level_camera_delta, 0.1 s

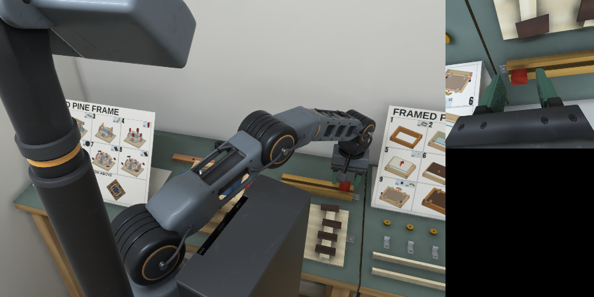R 323 791 857, 0 100 3, -96 -1 27, 50. Base. Camera 882, -3 61 79, 100 4 0

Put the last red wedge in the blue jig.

R504505502501507500500
